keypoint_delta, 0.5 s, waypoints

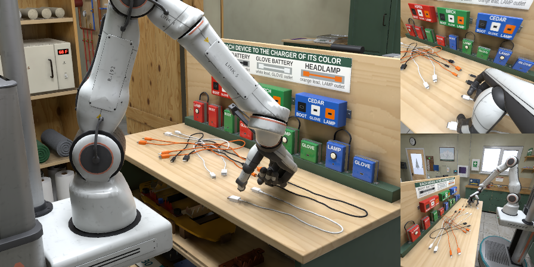R 133 533 1220, -40 89 23, 71 14 69, 37, tips 22 25 171, 23 104 165, 9 62 105, -14 57 94, -30 56 85. Base. Camera 570, -1 30 95, 100 2 0

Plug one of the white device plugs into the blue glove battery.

R516500494531509527498497496t502517484i502486491m500500500r500500500l500500500
